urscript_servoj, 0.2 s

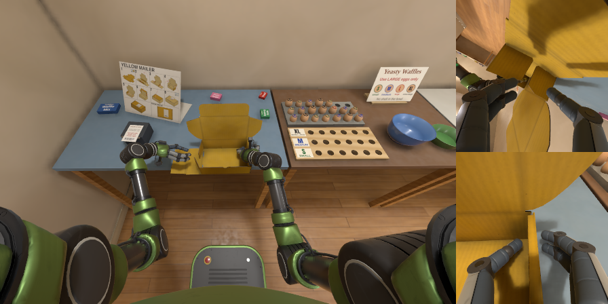R joints -8 0 105 37 -60 69, 630 -107 853, 78 -4 -62, 2 -100 9, 30, tips 0 -24 145, 12 23 146, -12 23 146. L joints 21 8 99 43 -75 -145, 572 204 892, 14 -88 -46, 86 33 -38, 47, tips 0 32 146, 12 -31 147, -12 -31 146. Torso joints 579. Base. Camera 103 1 1574, 57 0 -82, 0 -100 0
servoj([-0.1370, 0.0025, 1.8276, 0.6511, -1.0407, 1.1999]) # right
rq_move(195) # right
set_thumb([0.000, -0.024, 0.145]) # right
set_index([0.012, 0.023, 0.146]) # right
set_middle([-0.012, 0.023, 0.146]) # right
servoj([0.3687, 0.1426, 1.7349, 0.7545, -1.3170, -2.5340]) # left
rq_move(161) # left
set_thumb([0.000, 0.032, 0.146]) # left
set_index([0.012, -0.031, 0.147]) # left
set_middle([-0.012, -0.031, 0.146]) # left
set_torso([0.579])
set_base([0.000, 0.000, 0.0000])

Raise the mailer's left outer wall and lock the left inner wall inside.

servoj([-0.1392, -0.0085, 1.8123, 0.6617, -0.9994, 1.1666]) # right
set_middle([-0.012, 0.022, 0.147]) # right
servoj([0.3022, 0.1099, 1.7136, 0.7260, -1.2344, -2.5257]) # left
set_thumb([0.000, 0.033, 0.146]) # left
set_middle([-0.012, -0.032, 0.146]) # left
set_base([0.000, 0.000, 0.0001])
